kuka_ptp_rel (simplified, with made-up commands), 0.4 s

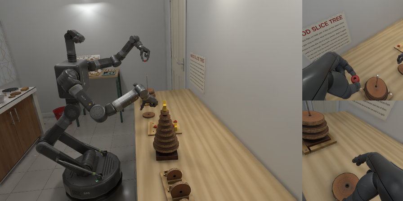R joints 46 32 -25 84 70 -78 0, 551 -175 76, -21 35 -91, 87 50 0, 96, tips 15 -13 123, 24 106 124, 6 106 125, -10 40 66, -21 39 59. L joints 91 40 -45 79 84 -88 29, 571 199 367, -11 -40 -91, -97 26 0, 8, tips 16 -31 124, 16 -62 125, 6 -45 65, -10 -42 58, -22 -42 53. Torso joints 265. Base. Camera 490 -1504 628, 6 93 -35, 99 -9 -6

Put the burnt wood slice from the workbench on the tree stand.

R: PTP_REL {A1 -0.95, A2 -0.16, A3 -0.11, A4 -0.76, A5 -0.16, A6 1.11, A7 -1.13}
L: GRIP(0.0)
